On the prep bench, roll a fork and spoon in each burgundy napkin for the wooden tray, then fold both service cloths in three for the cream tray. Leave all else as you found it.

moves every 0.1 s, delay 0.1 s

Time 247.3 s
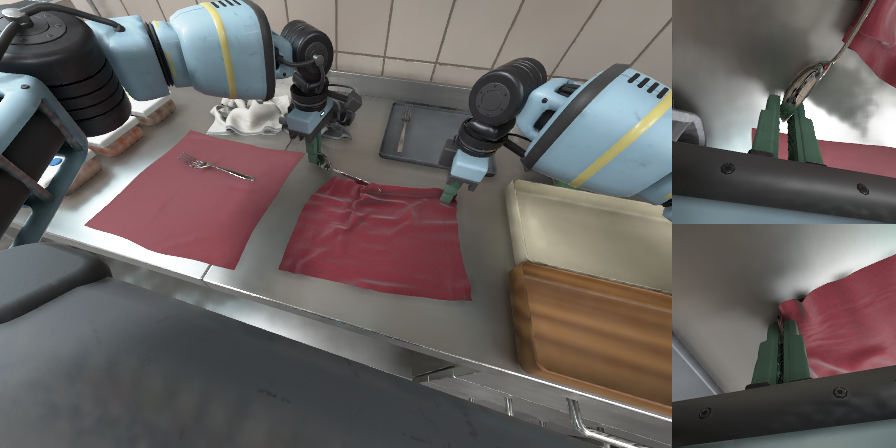C554 R561598336500600500460500408002e602544271 L490596366500600499462499407009e428531320 E517554

L497500502504501498500
L496499501503501499500
L497499501501501500500
L496500501498500501500
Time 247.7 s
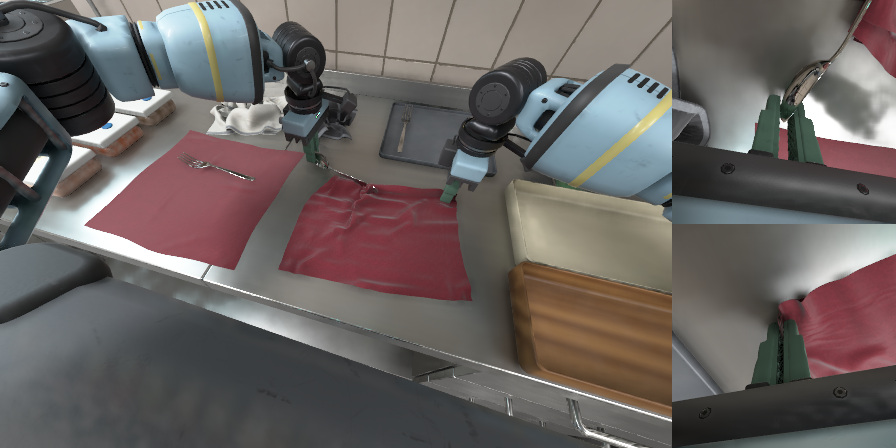C554 R561598336500600500460500408002e602544271 L488596366503600506462507408009e424530320 E517554

L496500501496500502500
L496500501495501502500
L497500501496501502500
hold
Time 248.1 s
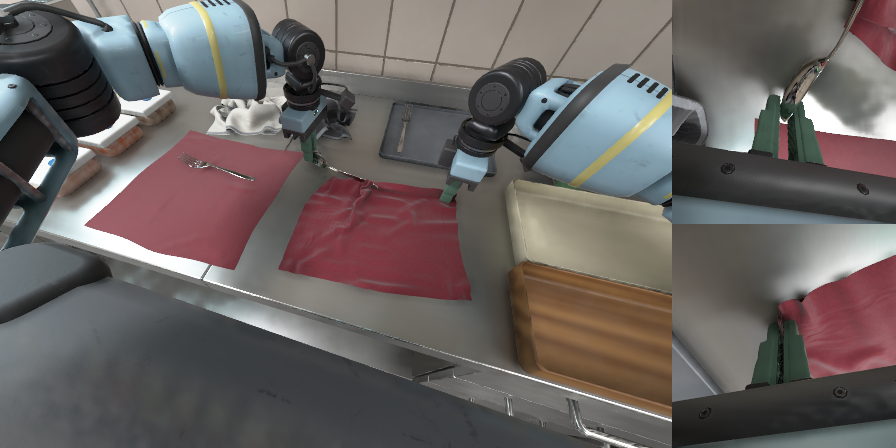C554 R561598336499600500460500408002e602544271 L487596367501600500462501407009e425531320 E517554

hold
hold
hold
L498500500498501501500
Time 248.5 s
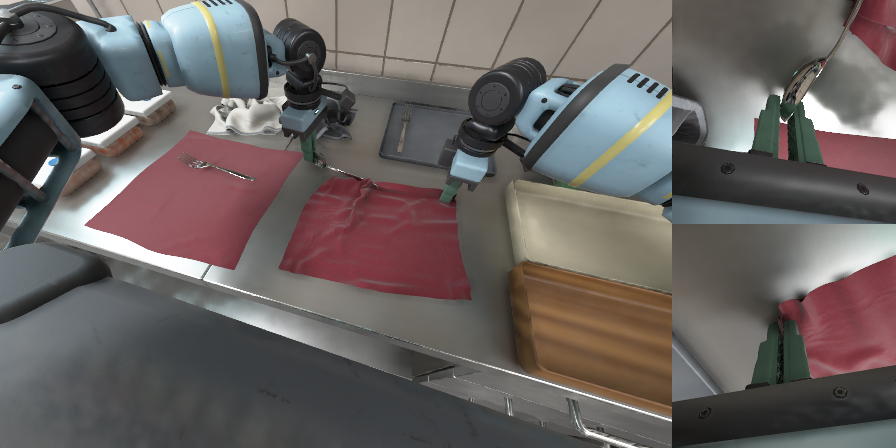C554 R560598336499600500460500408002e602544271 L487596367500600500462500407009e426531320 E517554

L497500500495501502500
L498500500495500502500
L498500500497500501500
L498500500500500500500
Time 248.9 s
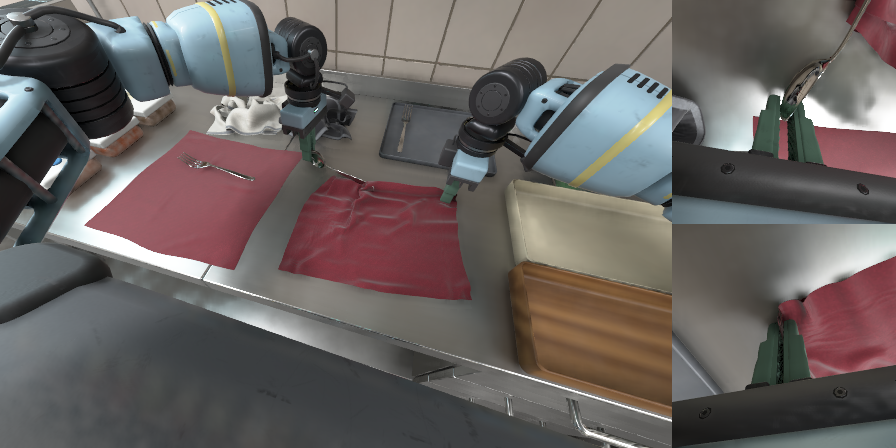C554 R561598336500600500460500408002e602544271 L486596367498600494462494408009e428531321 E517554

L498500501502500499500
L498499502504500499500e493493498
L498499502505501498500e490495498
L498500502506501497500
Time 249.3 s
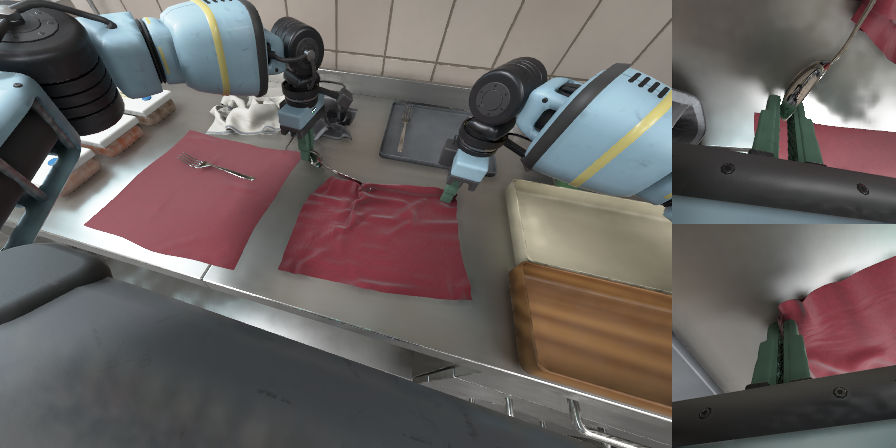C554 R561598336500600500460500408002e602544271 L485595368499600498462498407009e427530320 E517554

L498500502506500497500
L498499501504500498500
L498500501502500499500
L498500501500501500500
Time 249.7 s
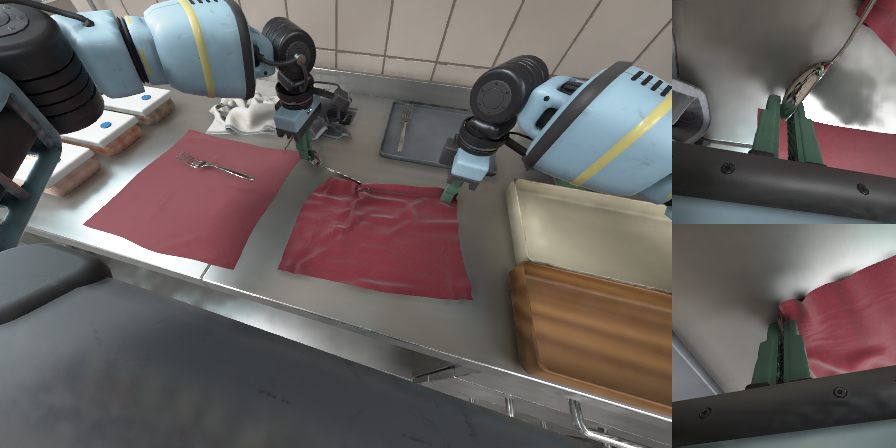C554 R561597336500600500460500408002e602544271 L484595368503600505462506408009e422529319 E517554

L497500501498501501500
L497500500496500502500
L497500500495500502500
L498500500497501502500
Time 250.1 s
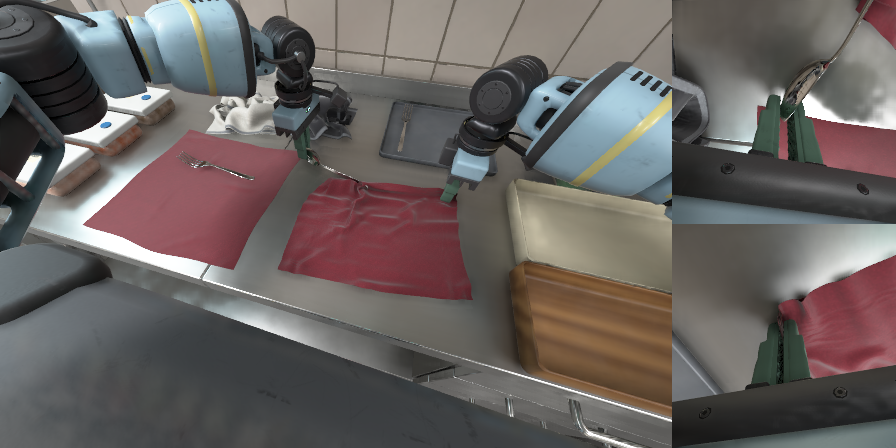C554 R561598336500600500460500408002e602544271 L483595368501600502463502407009e422529319 E517554

hold
hold
hold
hold
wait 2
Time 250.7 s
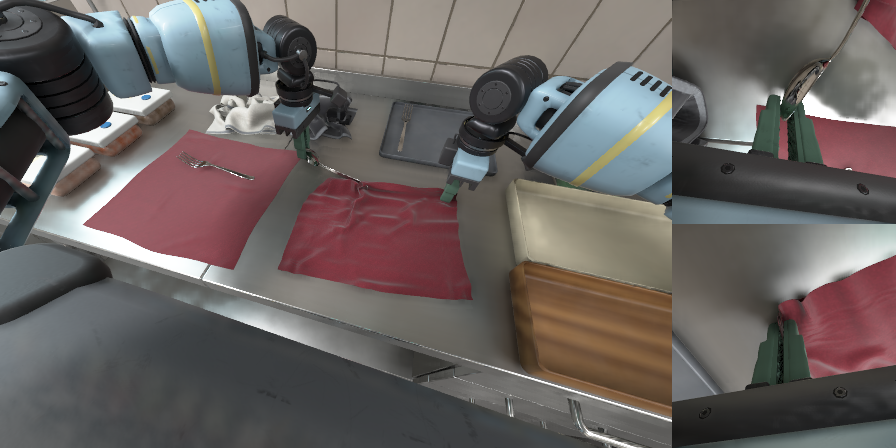C554 R561598336500600500460500408003e602544271 L483595368500600500462500407009e424530320 E517554

hold
hold
hold
hold
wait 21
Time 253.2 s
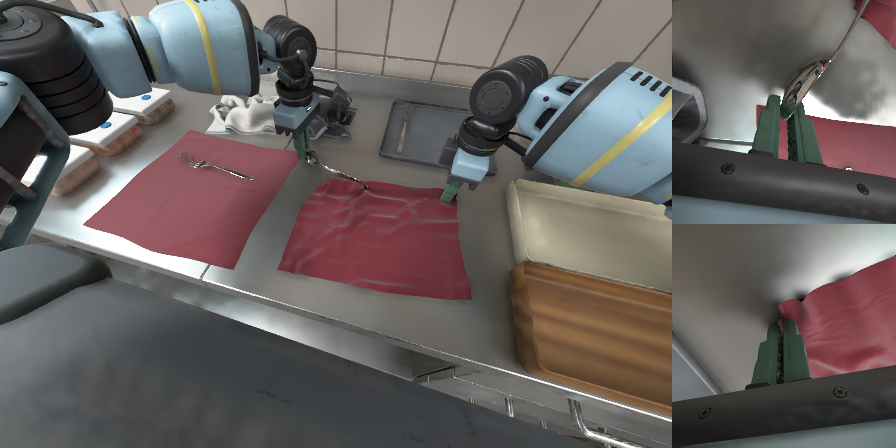C554 R561598336500600500460500408003e602544271 L483595368500600500462500407009e424530320 E517554

hold
hold
hold
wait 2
L499500499494500502500
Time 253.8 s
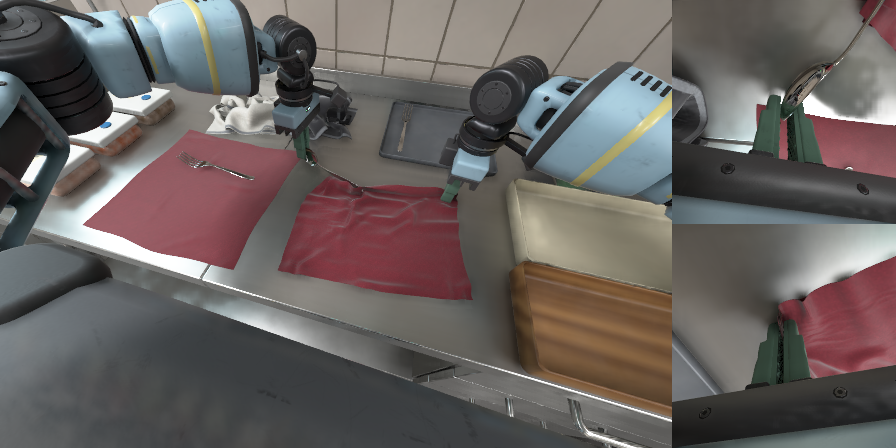C554 R561598336500600500460500408003e602544271 L483595368500600500462500408009e424530320 E517554

L498500499488500503500
L499500499489500503500
L498500500494500502500
L498500500500500500500
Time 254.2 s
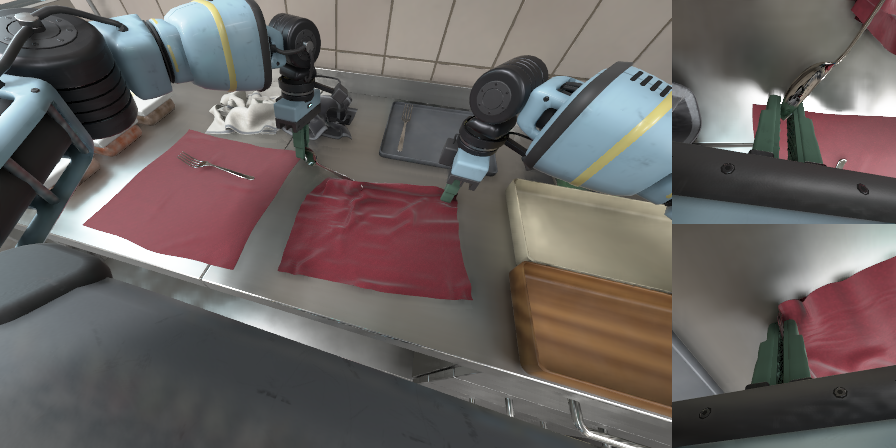C554 R561598336500600500460500408003e602544271 L482595368496599487462486409009e430531321 E517554

L498500501504500499500
L498499502509500497500
L498499503512500496500
L498500503514500496500
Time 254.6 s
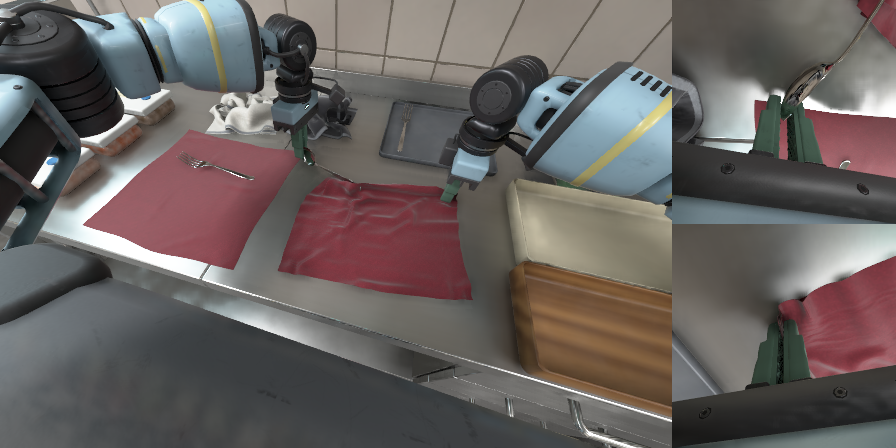C554 R561598336500600500460500408003e602544271 L481595369499600496462496408009e426531320 E517554

L498500502513500496500e477492494
L498499502510501497500
L498499502506501498500
L498501501501500500500
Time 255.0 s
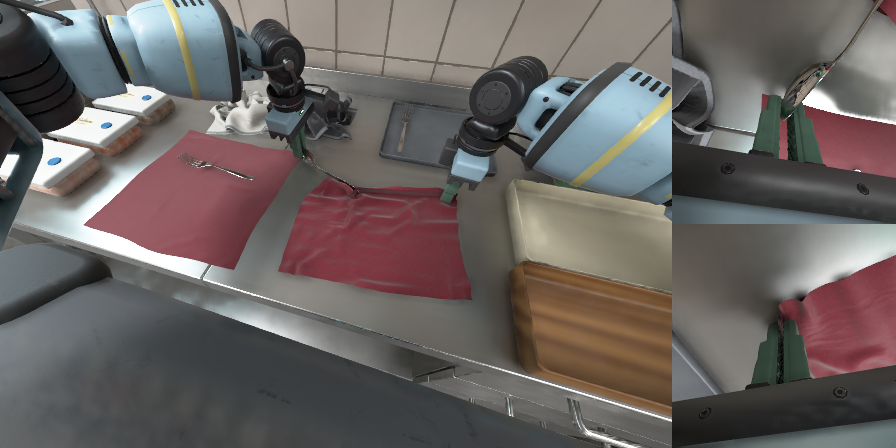C554 R561598336500600500460500408003e602544271 L481595370504599512462512408009e417528318 E517554

L498501500496500501500
L498500499491501503500
L498500499488501504500
L499500499
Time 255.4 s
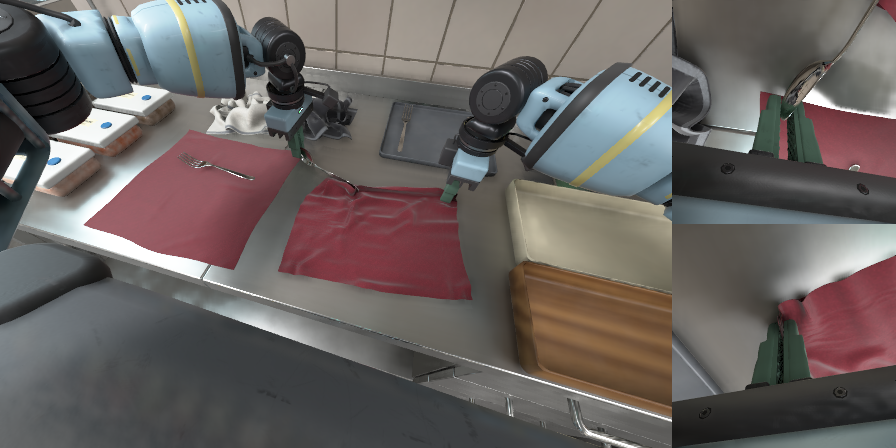C554 R561598336500600500460500408003e602544271 L480595370501600505462505408009e419529319 E517554

L499500499497501501500
hold
L500500500500500500500
L500500500
hold
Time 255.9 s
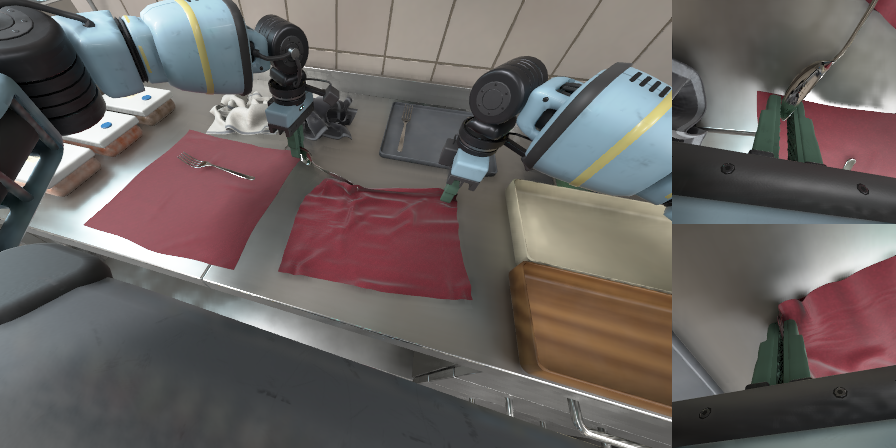C554 R561598336500600500460500408003e602544271 L479595370500600500462500407009e422530319 E517554

hold
hold
L499500500494501502500
L498500499489501503500
L498501499490500503500
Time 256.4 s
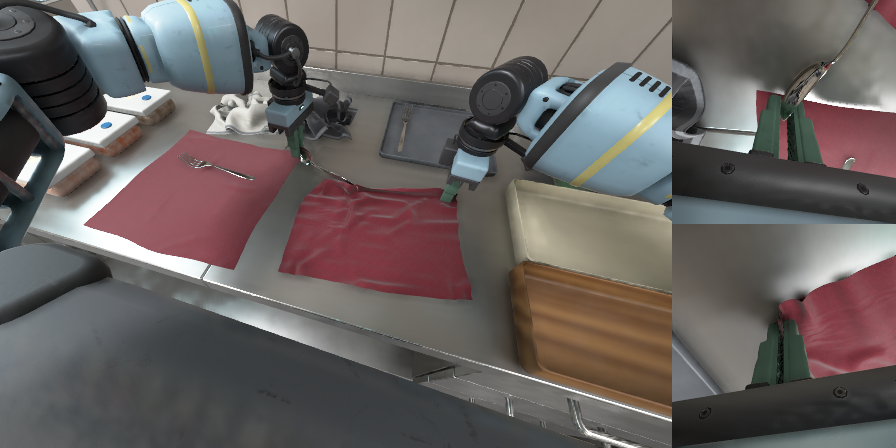C554 R561598336500600500460500408003e602544271 L479595370499600496462496408009e423530320 E517554

L497500500493500502500
L497500500499501501500
L498500501504501499500
L498499502509500497500
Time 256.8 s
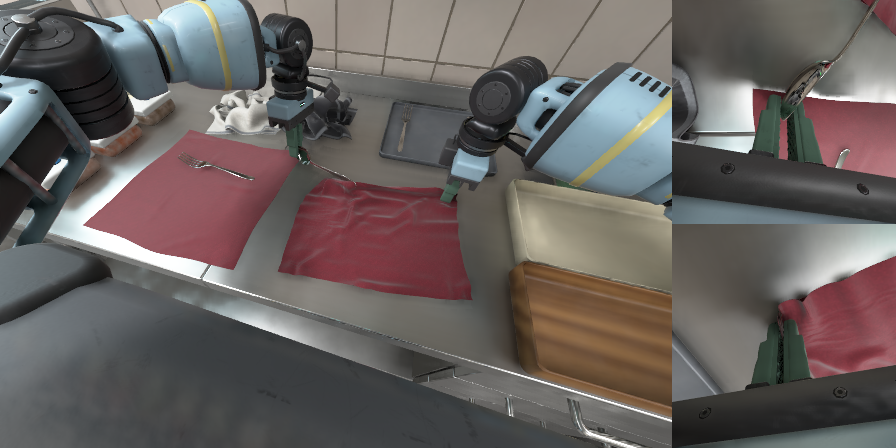C554 R561598336500600500460500408003e602544271 L478595369496599487462486409009e428532320 E517554

L498499503513500496500
L498500503514500496500
L498500502513500496500
L499500502510501497500
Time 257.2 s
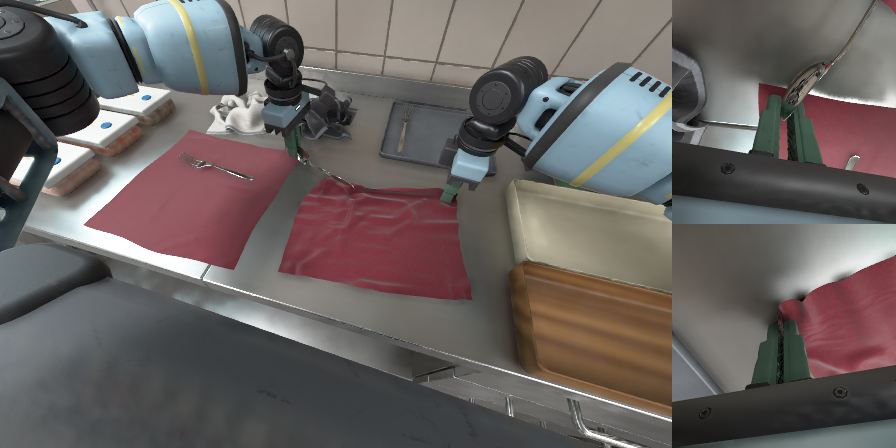C554 R561598336500600500460500408003e602544271 L477595370501600504462504407009e419529319 E517554

L498499502506501498500e490496497
L498499501501500500500
L497500500496501502500
L497502499491501503500
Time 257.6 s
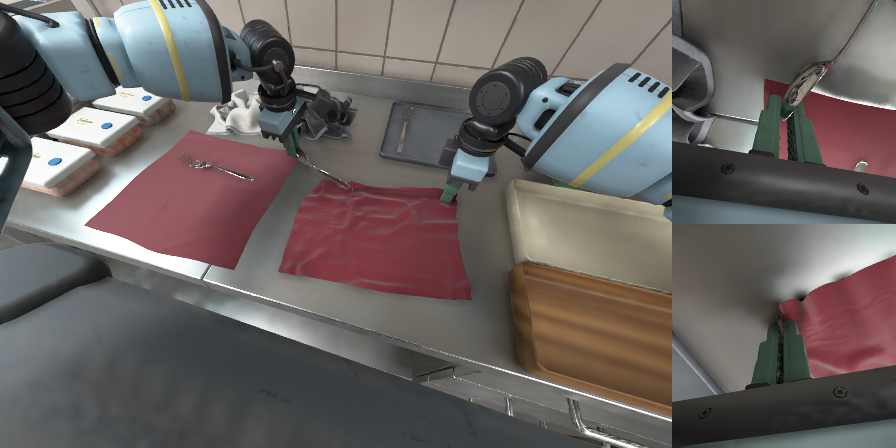C554 R561598336500600500460500408003e602544271 L477595371505599514463514408009e414528317 E517554

L498500499489500503500
L499500499492501502500
L500500499497501501500
hold
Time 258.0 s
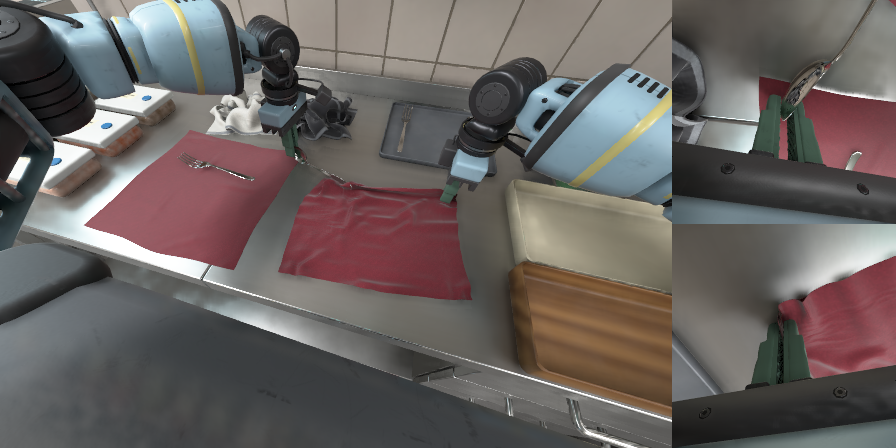C554 R561598336500600500460500408003e602544271 L476596371501600501462501407009e419530319 E517554

hold
hold
hold
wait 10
L498500500494500502500
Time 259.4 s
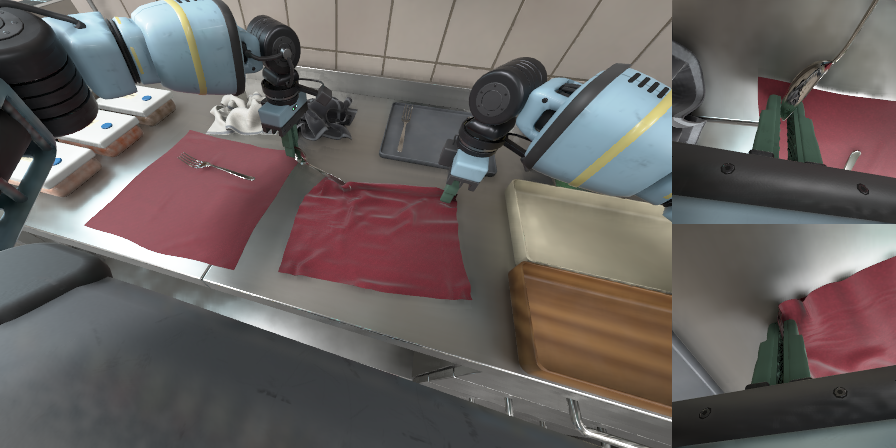C554 R561598336500600500460500408003e602544271 L476596371500600500462500408009e419530319 E517554

L497500499489500504500
L498500499490500504500
L499500499493500503500
L498500500499501501500
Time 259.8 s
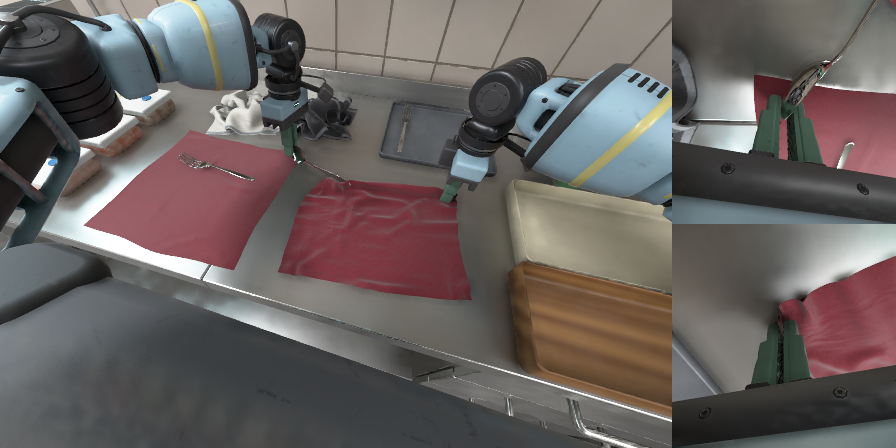C554 R561598336500600500460500408003e602544271 L475595370495599487463486408009e425531320 E517554

L498500501504501498500
L498499502509500496500
L498500503512500496500
L498500503514501495500
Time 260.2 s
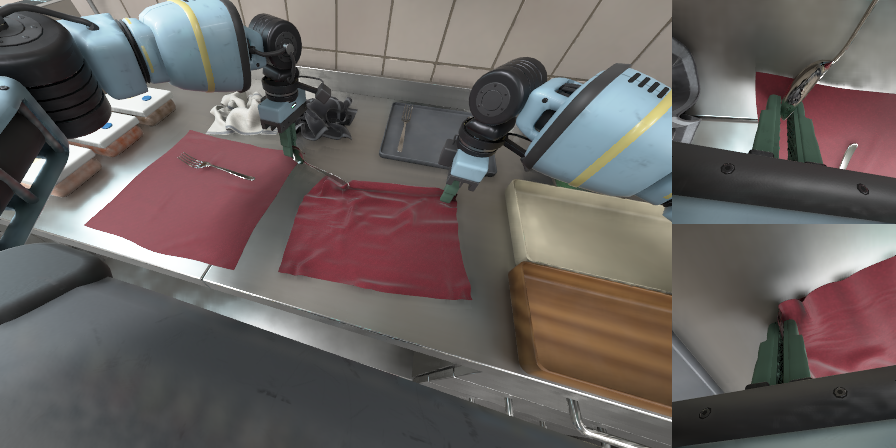C554 R561598336500600500460500408003e602544271 L475596371498600493462493408009e422531320 E517554

L499499503513501495500
L499499502510500496500e483494495
L499500501506500498500
L498499501501500500500
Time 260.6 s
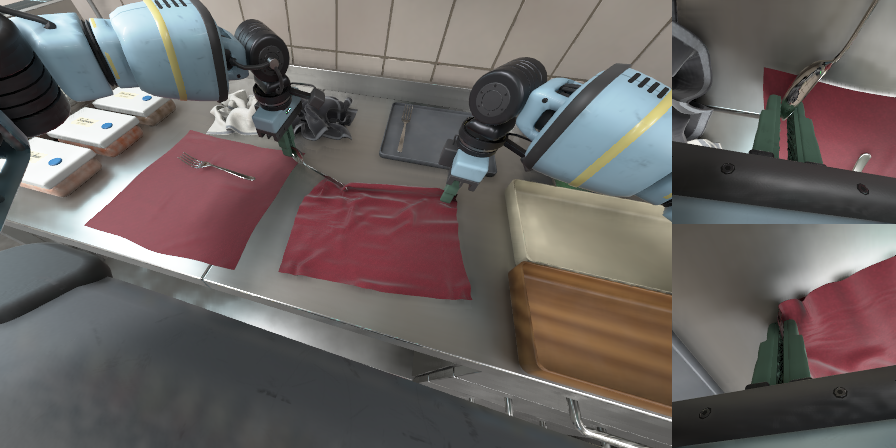C554 R561598336500600500460500408003e602544271 L474596372504599512462512408009e413529317 E517554

L498500500496500501500
L498501499491500503500
L498501499489501504500
L500500499492501503500
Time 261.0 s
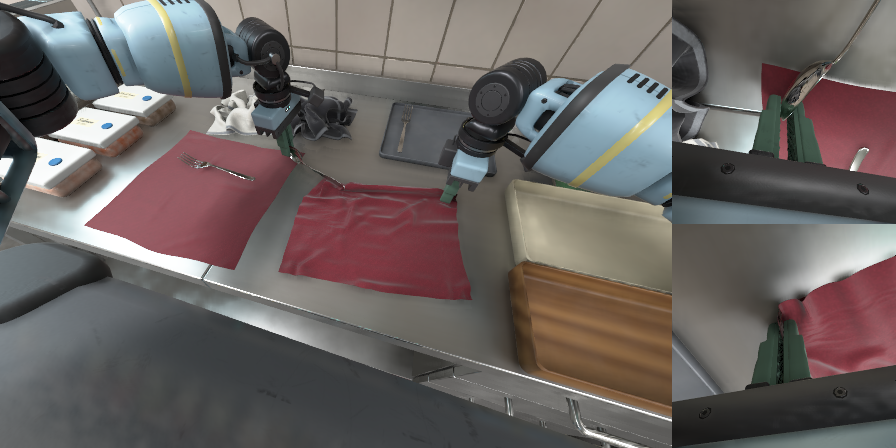C554 R561598336500600500460500408003e602544271 L473596372503600507462507408009e415529318 E517554

hold
hold
hold
hold
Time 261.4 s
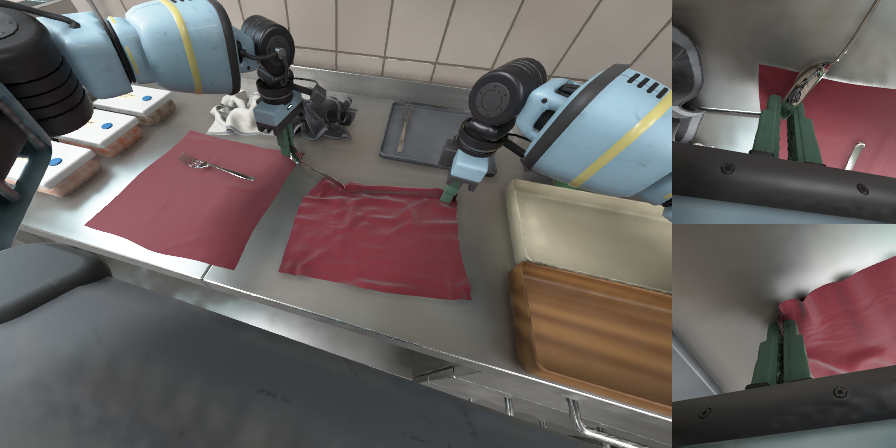C554 R561598336500600500460500408003e602544271 L473596372500600500461500408009e418530319 E517554

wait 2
L498500500494500502500
L497500499489500504500
L499500499490500504500
L500499499494500502500
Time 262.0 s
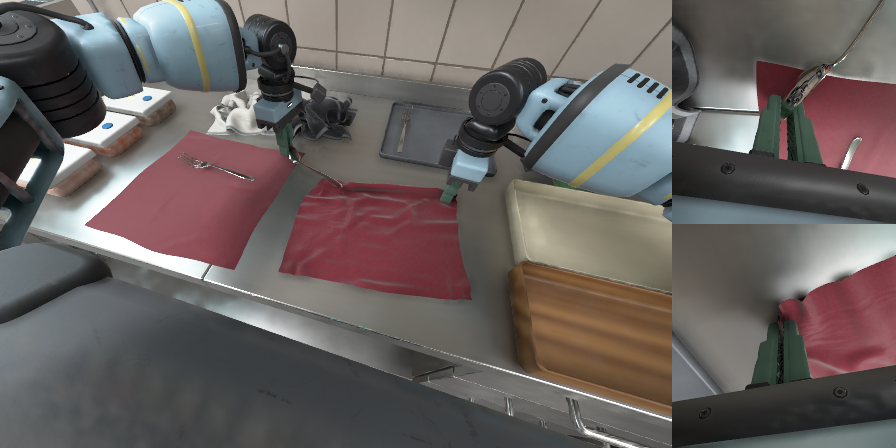C554 R561598336500600500460500408003e602544271 L472596372497600491462491408008e423531320 E517554

L499500500499500500500
L498500501504500499500
L498500502509500497500
L499499503512500495500
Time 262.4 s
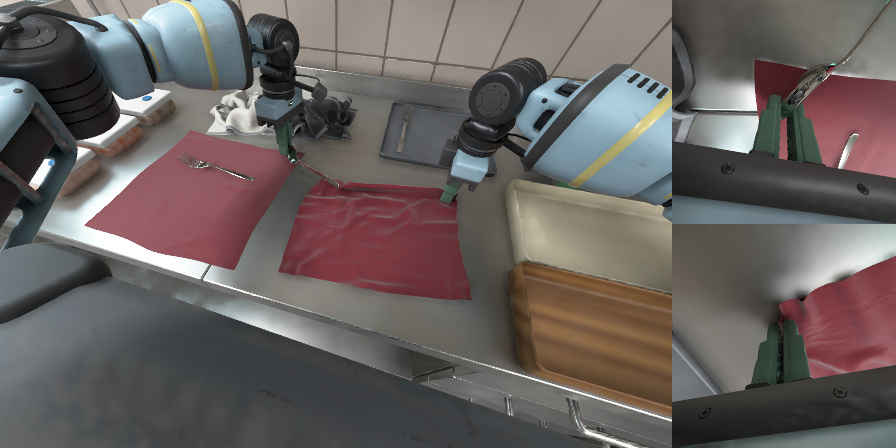C554 R561598336500600500460500408003e602544271 L472596372496599489462488408008e424531320 E517554

L499499503514500495500
L499499502513500495500
L499500501510500496500
L499500501506500497500
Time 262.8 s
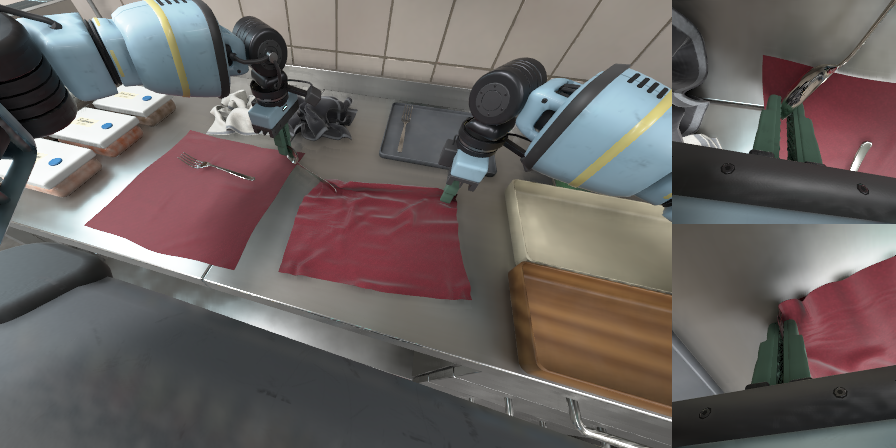C554 R561598336500600500460500408003e602544271 L471596373502600506462507408008e413529317 E517554

L499500501501500499500
L498500501496500501500
L498500499491500504500
L498500499488500504500
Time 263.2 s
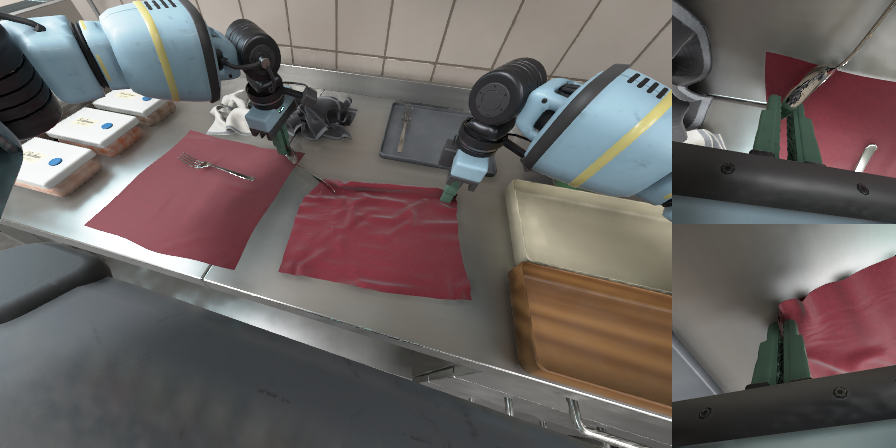C554 R561598336500600500460500408003e602544271 L471596373504599511462512408008e411529316 E517554

L500500499492500503500
hold
hold
hold
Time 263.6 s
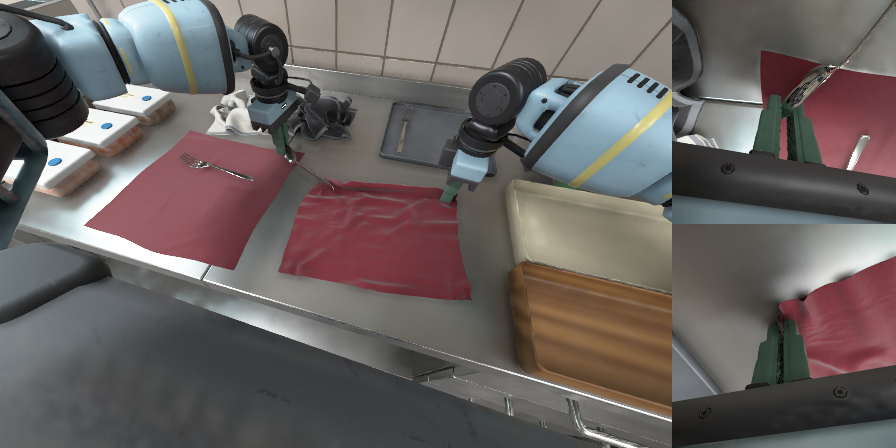C554 R561598336500600500460500408003e602544271 L470596373500600500462500408008e416530318 E517554

R500500500500500500510 L500497500500499500500
R500500500500500500508 L499494500500498500500
L499492499500498499500
R500500500500500500506e500500501 L498492498500497499500e497493498
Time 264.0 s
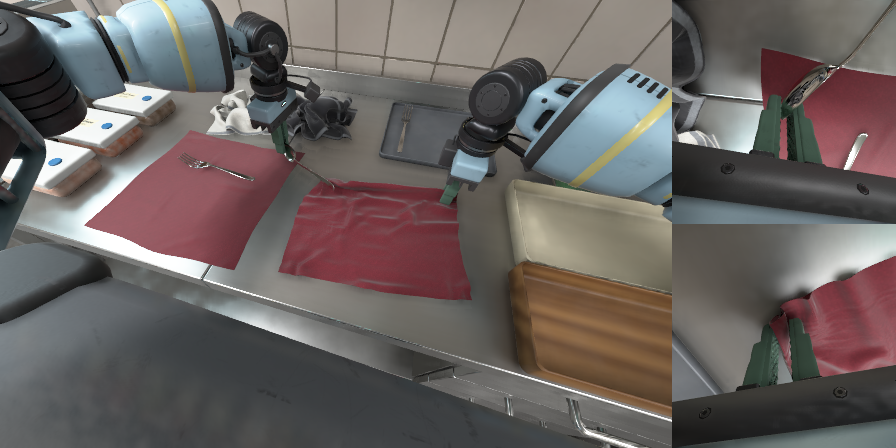C554 R561598336500600500460500408010e602544271 L470594373500600500463500407008e416530318 E517554

L497492497500497500500
R500500500500500500510 L496492496499497501500
R500499500 L495492495499496501500
R500499500500500500503 L493495493498494501500
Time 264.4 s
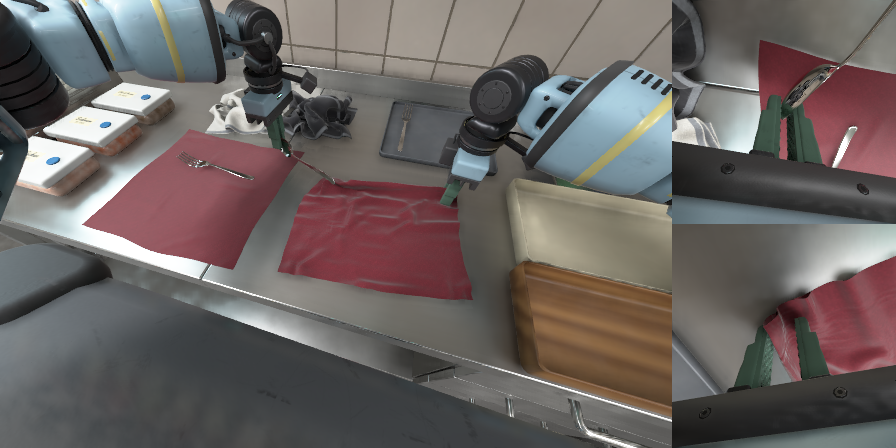C554 R561597336500600500460500408023e602543271 L469590371500600500467500406008e415526317 E517554

R500493499 L488496488497492501500
R500486499 L484495483496491501500
R499481498 L479495479496490502500
R499479498500500500505 L475496476496490503500
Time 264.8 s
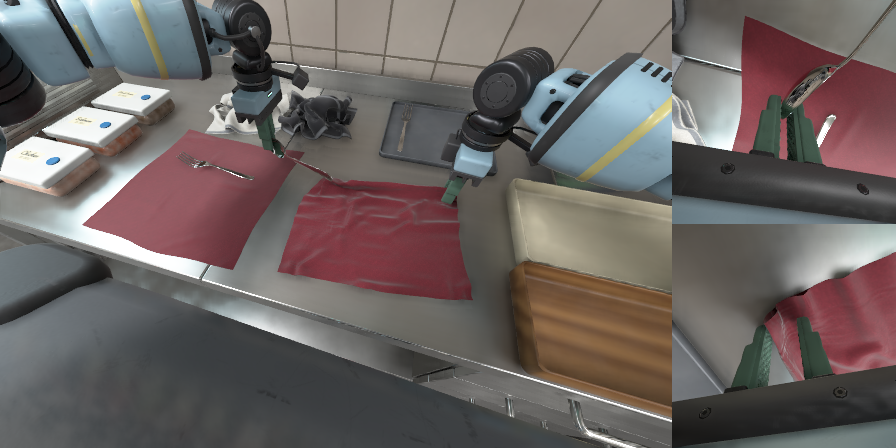C554 R561594336500600500460500408026e602542271 L464588366499600496478496402008e409525315 E517554

R500482498 L472496477496490502500
R500488497500499500500 L471497480495490502500
R499494494500498500500 L469499486494491503500e481498489
R498499491500496500500 L467500492493493504500
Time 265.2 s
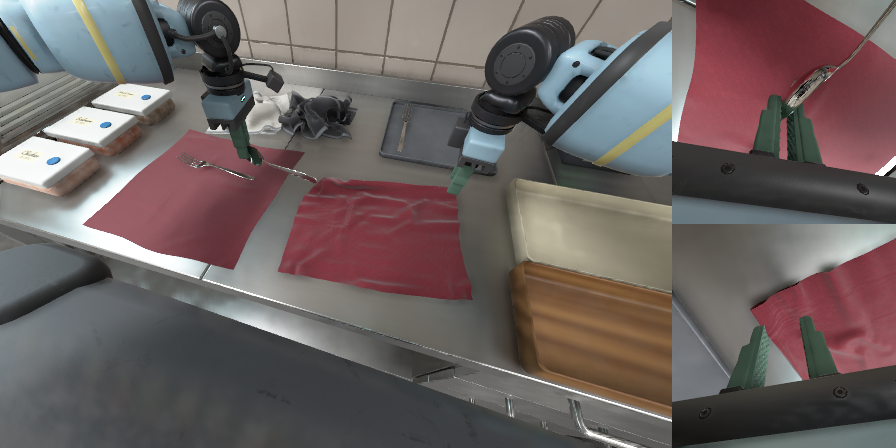C554 R560587335500600500461500408031e603538271 L452586356496599489494489401008e398524310 E517554

R497501487500495500500 L460502496491495504500
R495501484499495500503 L453504499490496504500
R493500480499496500500 L450506501490496504500
R493500476500496500500 L451507501491497504500
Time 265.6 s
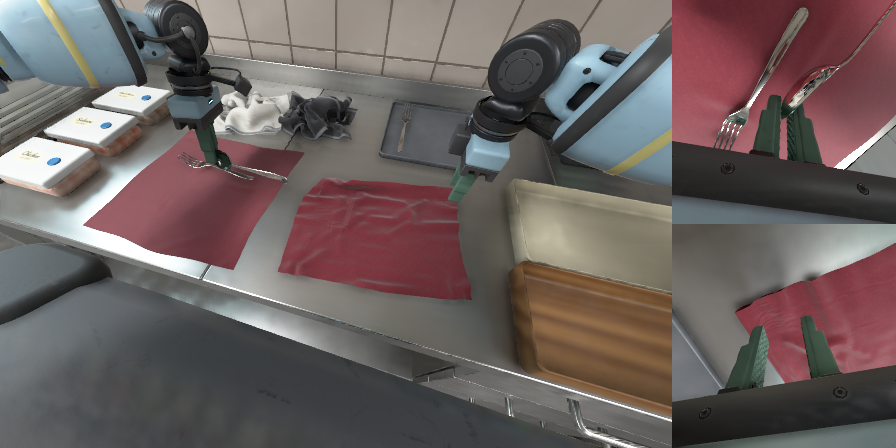C554 R559587330500600500466500406032e606539269 L437587354493597478503478402008e391526306 E517554

R492501473500495500500e512498491 L458507501491497504500e498503500
R492501471500496500500 L467506502491497505500
R491501470500496500500 L478506502492498504500
R491502469499496500500 L486506501492500503500
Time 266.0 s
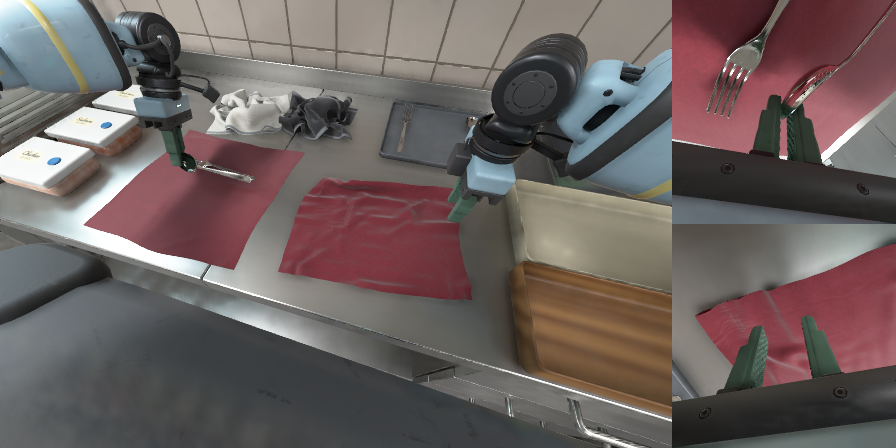C554 R555587318500600500473500404034e611539265 L415590355488592462511463408008e391528306 E517554

R491502469499496500500 L491506500493500503500
R490502469500496500503 L494506500494500503500
R491502470500497500500 L495505500494500502500
R492502472499497500500e505497495 L497505500494500502500
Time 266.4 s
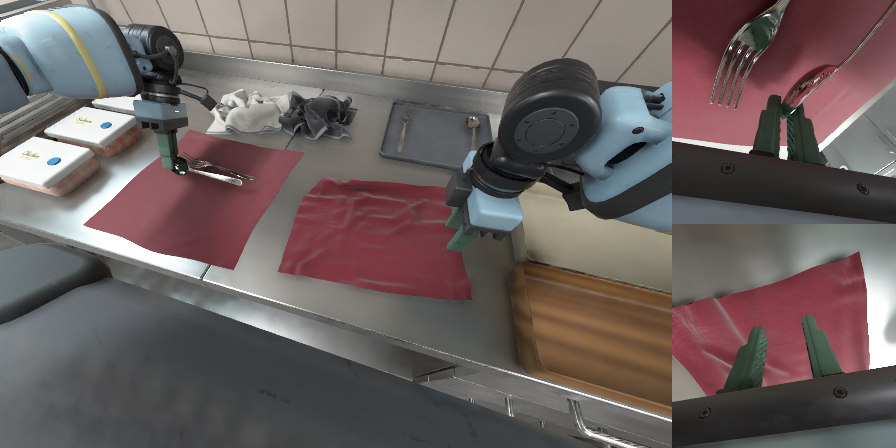C554 R551588304500600501479501402037e615540262 L410593355484587452513454412008e395531309 E517554

R492502475e503498497 L498505501495500502500
R493502478499498500500e504501497 L499504501496500501500
R496502487
R499500496 L500501500
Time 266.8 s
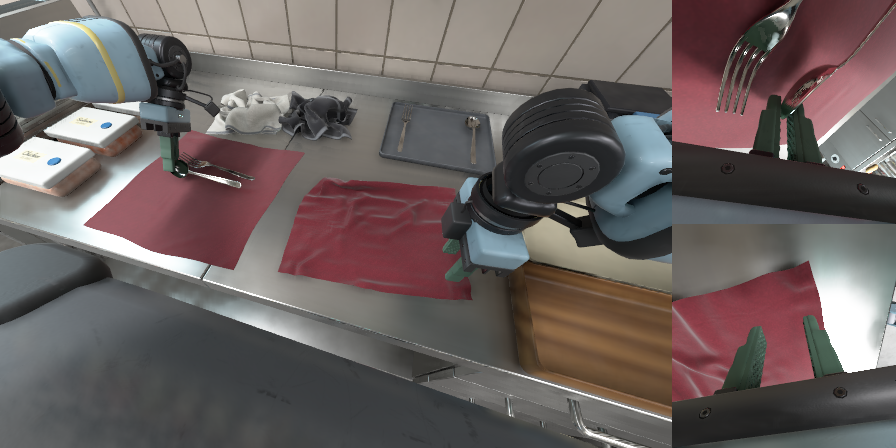C554 R547589293500600500483500401037e616540260 L409595355482582446515448416008e400533312 E517554

hold
hold
L500501500500500500510
L500501500500500500506
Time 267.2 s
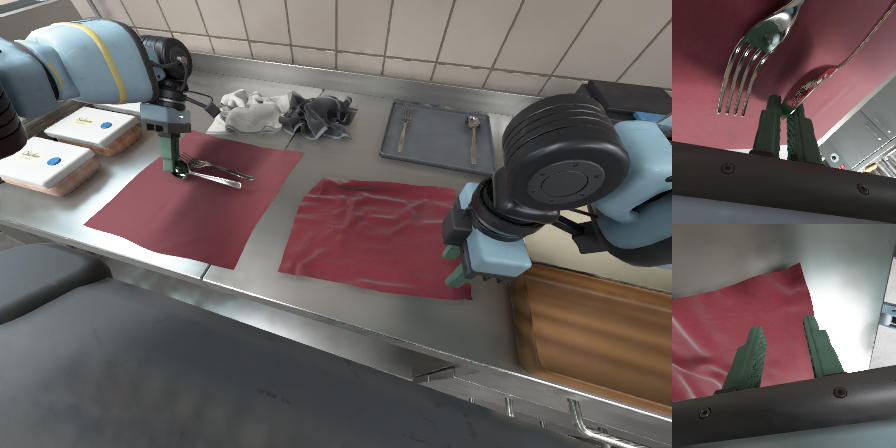C554 R547589292500600499483499401037e616540260 L409595355482582445515447416008e400534312 E517554

L500501501
L500501501500500500506
hold
hold
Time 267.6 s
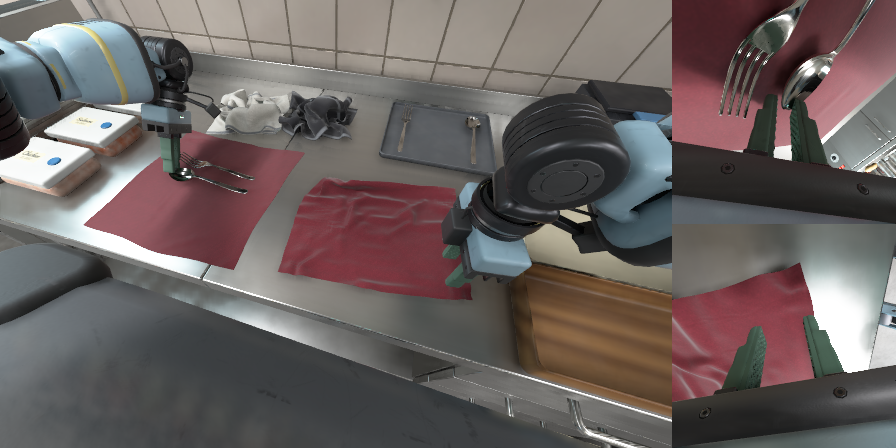C554 R547589292500600499483499401037e616540260 L409596356482582445515447416018e400534313 E517554

L500501500
hold
hold
hold
L497501501
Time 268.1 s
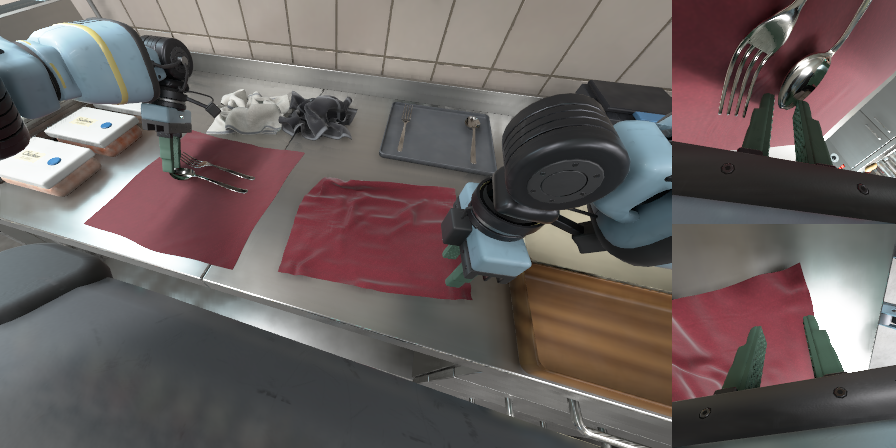C554 R547589292500600499483499401037e616540260 L409596356482582445515447416020e400534313 E517554

L494501502
L492501502
L491501503
L491501503
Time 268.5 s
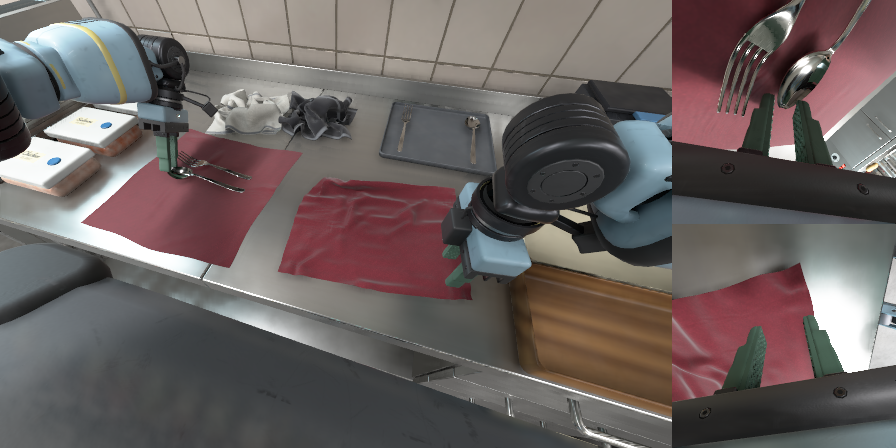C554 R547589292500600499483499401037e616540260 L407596356482582446515447416020e400534313 E517554

L492500502
L494500501501501500500
L496498501503502499503
L498493502506505496500
